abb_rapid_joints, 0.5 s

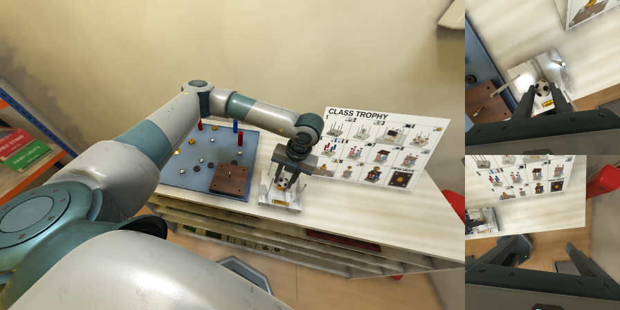R joints 118 59 -93 105 -70 106 -131, 527 -372 355, 0 0 -100, 0 -100 0, 128. L joints 83 19 -91 113 -97 90 -87, 496 11 78, 0 0 -100, -1 -100 0, 40. Torso joints 679. Head 28 49. Camera 125 35 601, 58 31 -75, 47 -88 0
T_ROB_R: MoveAbsJ [118.4,59.3,-93.0,105.4,-70.0,106.5,-131.3], vmax, fine, tool0;
T_ROB_R: g_MoveTo 128.0;
T_ROB_L: MoveAbsJ [83.1,19.2,-90.6,113.1,-97.3,89.9,-86.6], vmax, fine, tool0;
T_ROB_L: g_MoveTo 40.0;
Set_torso [678.7];
Set_head [27.8,48.7];

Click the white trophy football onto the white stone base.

T_ROB_L: MoveAbsJ [83.1,19.2,-90.6,113.0,-97.2,89.9,-86.7], vmax, fine, tool0;
T_ROB_L: g_MoveTo 52.0;
